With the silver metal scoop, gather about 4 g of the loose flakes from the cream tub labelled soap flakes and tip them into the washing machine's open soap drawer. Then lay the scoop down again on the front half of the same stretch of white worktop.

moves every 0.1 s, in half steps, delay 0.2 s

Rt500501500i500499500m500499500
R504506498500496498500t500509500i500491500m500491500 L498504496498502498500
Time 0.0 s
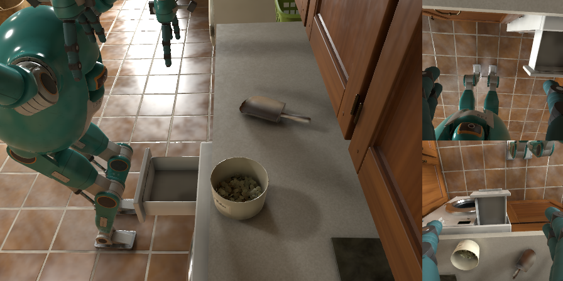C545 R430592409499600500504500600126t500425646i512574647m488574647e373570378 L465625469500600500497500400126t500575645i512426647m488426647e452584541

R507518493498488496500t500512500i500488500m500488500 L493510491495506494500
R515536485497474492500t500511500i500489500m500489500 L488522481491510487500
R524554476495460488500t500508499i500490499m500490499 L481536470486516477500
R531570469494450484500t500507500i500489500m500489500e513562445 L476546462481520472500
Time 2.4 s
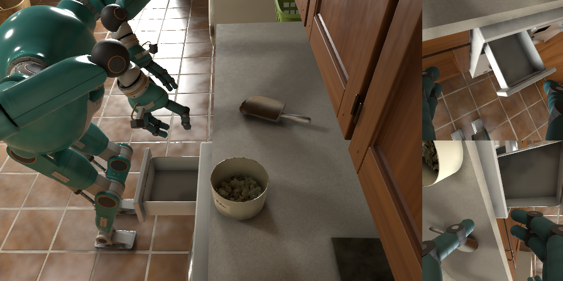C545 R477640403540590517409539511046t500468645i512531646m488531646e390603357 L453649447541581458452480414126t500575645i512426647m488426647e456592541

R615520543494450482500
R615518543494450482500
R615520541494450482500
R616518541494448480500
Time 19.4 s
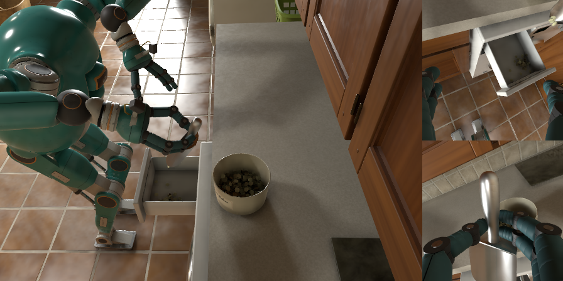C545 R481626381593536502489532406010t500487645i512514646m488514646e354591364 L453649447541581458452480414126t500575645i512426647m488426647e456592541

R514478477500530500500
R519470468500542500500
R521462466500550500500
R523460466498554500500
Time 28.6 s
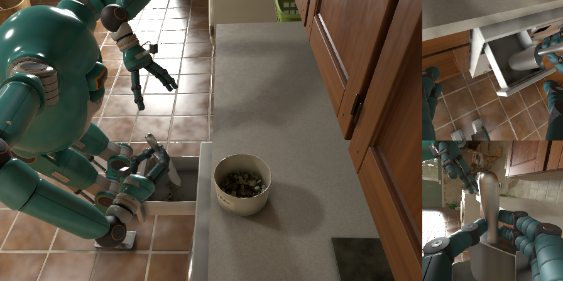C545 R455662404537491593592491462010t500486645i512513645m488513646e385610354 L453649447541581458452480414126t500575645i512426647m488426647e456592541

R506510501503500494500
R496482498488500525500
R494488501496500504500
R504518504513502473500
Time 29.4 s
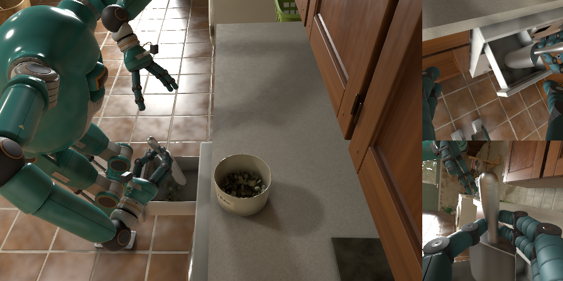C545 R457665405539480590589483458010t500487645i512513645m488513646e394614354 L453650447541581458452480414126t500575645i512426647m488426647e456592541

R534432515493552553500
R537428510495556555500
R538426500501560556500
R537430490507562556500
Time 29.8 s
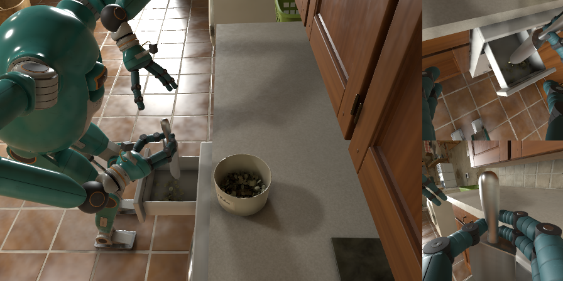C545 R464653408568503573573506432010t500487645i512513645m488513646e370604356 L453650447541581458452480414126t500575645i512426647m488426647e456592541

R538436478511562547500
R539440468510562539500e486514499
R538442456509562529500e513514491
R538444440508562517500e533508487
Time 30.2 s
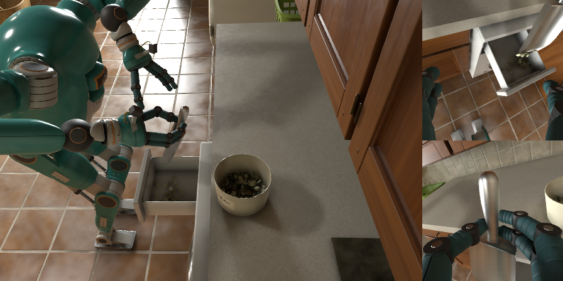C545 R473639404588531537529529409010t500487645i512513645m488513646e354599361 L453649447541581458452480414126t500575645i512426647m488426647e456592541

R534450438505556508500
R525464451500540502500
R515480468500524500500
R507490485
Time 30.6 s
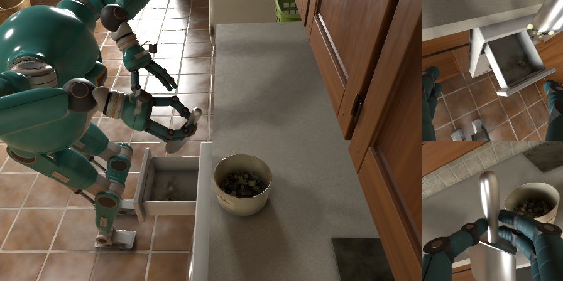C545 R481628392592540501486534407010t500487645i512513645m488513646e359601359 L453649447541581458452480414126t500575645i512426647m488426647e456592541

hold
hold
hold
hold
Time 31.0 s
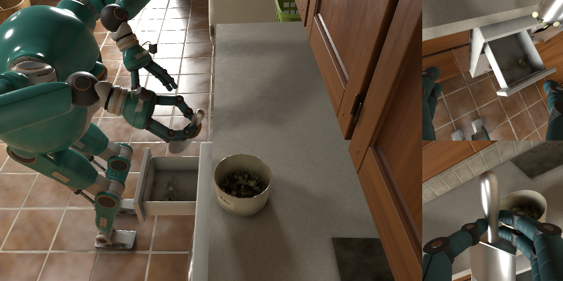C545 R483626389591540494479534408010t500487645i512513645m488513646e362601358 L453649447541581458452480414126t500575645i512426647m488426647e456592541

hold
R505492487500508500500
R513480473498516498500
R528466453498528498500
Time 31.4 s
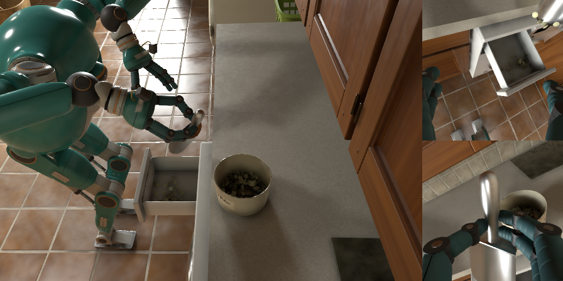C545 R483626388591540494479534408010t500487645i512513645m488513646e362601358 L453649447541581458452480414126t500575645i512426647m488426647e456592541

R538454436498538498500
R547446423498546496500
R548446419496550496500
R551456421496552498500
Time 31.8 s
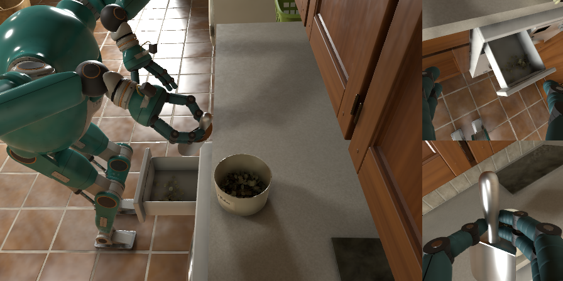C545 R489618377588538473459533415010t500487645i512513645m488513646e370601357 L453649447541581458452480414126t500575645i512426647m488426647e456592541

R551470425494552499500
R545496441490544497500
R534524459488534497500
R520548480488520499500
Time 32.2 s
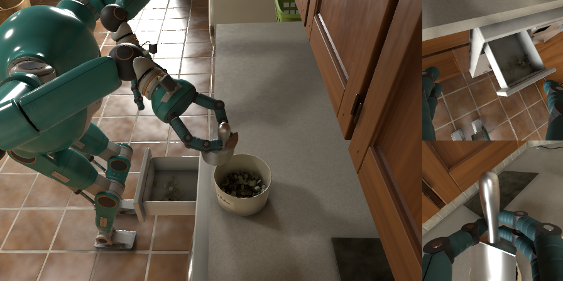C545 R501610358570535438429531437010t500487645i512513645m488513646e395604357 L453649447541581458452480414126t500575645i512426647m488426647e456592541

R508562495488510499500
R502554502490502499500
R500542500
R500544498
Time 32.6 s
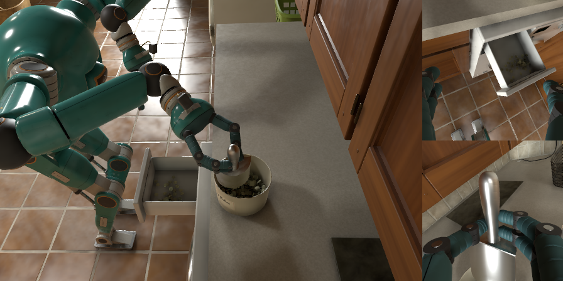C545 R503620355564529429423527442010t500487645i512513645m488513646e401606358 L453649447541581458452480414126t500575645i512426647m488426647e456592541

R500554496
R499548494
R499528494
R498512496502500502500
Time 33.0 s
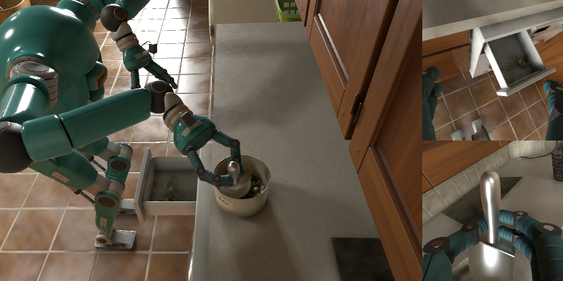C545 R504630355565528429424527441010t500486645i512513646m488513646e401608358 L453649447541581458452480414126t500575645i512426647m488426647e456592541

R500506496508500501500
R501518492532500499500
R503532492558500498500
R518540504564500498500
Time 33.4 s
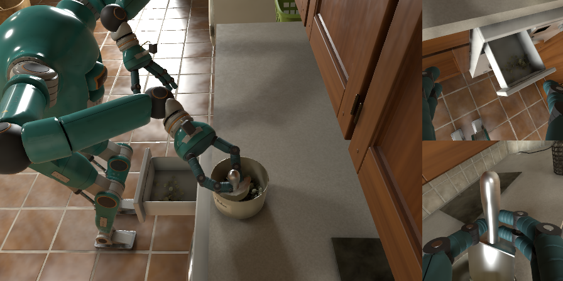C545 R504633354565532431424530443010t500487645i512514646m488513646e401609357 L453649447541581458452480414126t500575645i512426647m488426647e456592541

R533538509556500497500e508496503
R527530487556500497500
R508520459560500498500
R497522444564500498500
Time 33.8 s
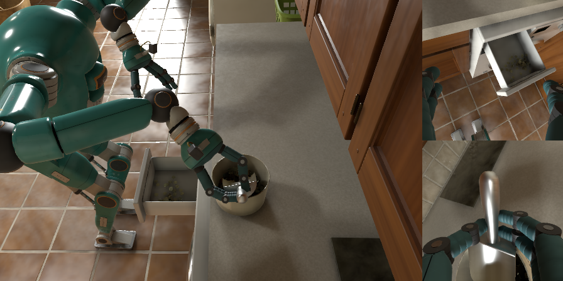C545 R508642354565558451424552461010t500486645i512513646m488513646e399607357 L453649447541581458452480414126t500575645i512426647m488426647e456592541

R497526446566500498500
R500524454566500498500
R500516462562500496500
R499502470548500497500
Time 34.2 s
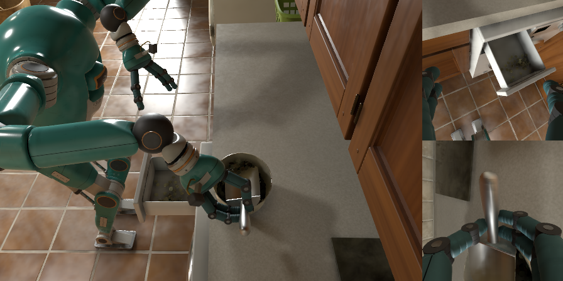C545 R508646344566573483425565491010t500486645i512513646m488513646e395606356 L453649447541581458452480414126t500575645i512426647m488426647e456592541

R498484478530500497500
R499480488516498498500
R499484492
R500492496
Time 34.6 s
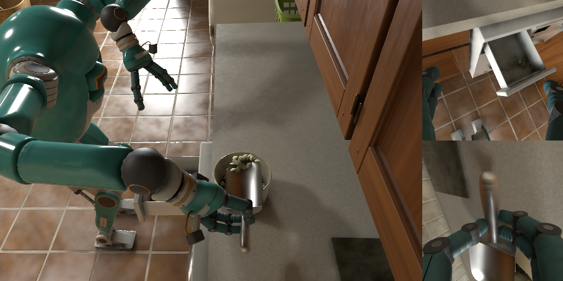C545 R508646339567574506426566511010t500487645i512513646m488513646e396608356 L453649447541581458452480414126t500575645i512426647m488426647e456592541

hold
hold
hold
hold
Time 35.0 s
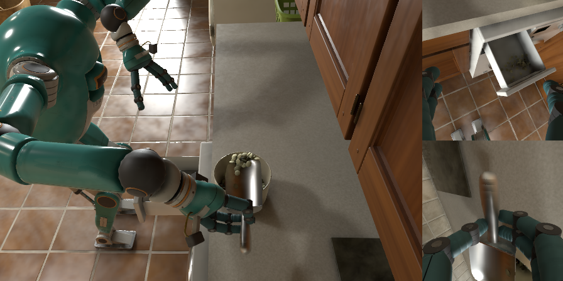C545 R508644338567574507426566511010t500487645i512513646m488513646e397608357 L453649447541581458452480414126t500575645i512426647m488426647e456592541

hold
hold
hold
hold
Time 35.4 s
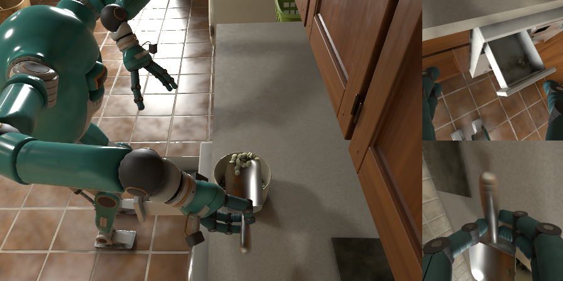C545 R508644338567574507426566511010t500487645i512513646m488513646e397608357 L453649447541581458452480414126t500575645i512426647m488426647e456592541

hold
hold
hold
hold
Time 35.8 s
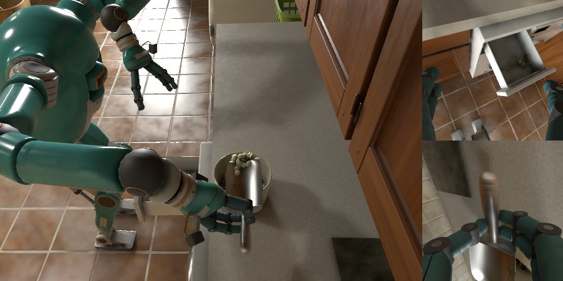C545 R508644338567574507426566511010t500487645i512513646m488513646e397608357 L453649447541581458452480414126t500575645i512426647m488426647e456592541

hold
hold
hold
hold
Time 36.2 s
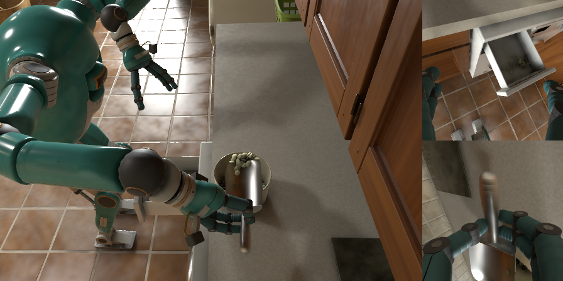C545 R508644338567574507426566511010t500487645i512513646m488513646e397608357 L453649447541581458452480414126t500575645i512426647m488426647e456592541

hold
hold
hold
hold
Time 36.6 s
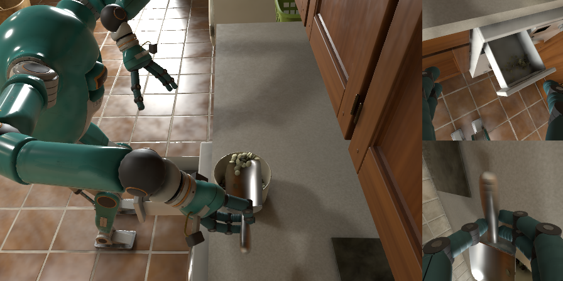C545 R508644338567574507426566511010t500487645i512513646m488513646e397608357 L453649447541581458452480414126t500575645i512426647m488426647e456592541

hold
hold
hold
hold
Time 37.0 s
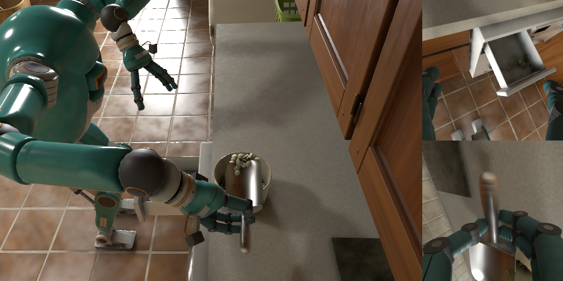C545 R508644338567574507426566511010t500487645i512513646m488513646e397608357 L453649447541581458452480414126t500575645i512426647m488426647e456592541

hold
hold
hold
hold
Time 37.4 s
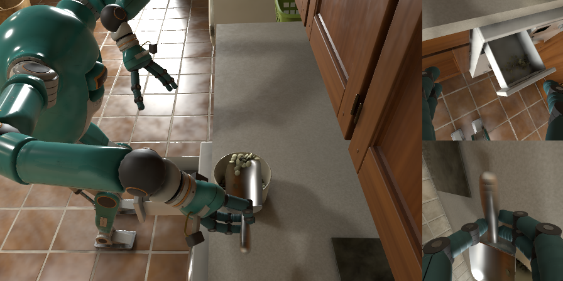C545 R508644338567574507426566511010t500487645i512513646m488513646e397608357 L453649447541581458452480414126t500575645i512426647m488426647e456592541

hold
hold
hold
hold
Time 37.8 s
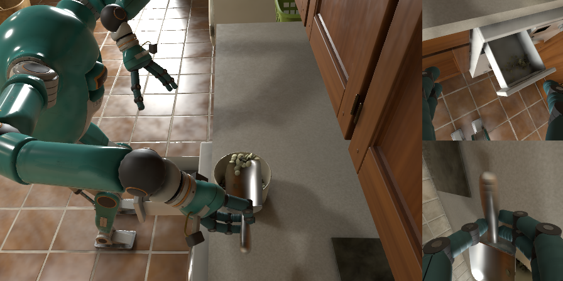C545 R508644338567574507426566511010t500487645i512513646m488513646e397608357 L453649447541581458452480414126t500575645i512426647m488426647e456592541

hold
hold
hold
hold
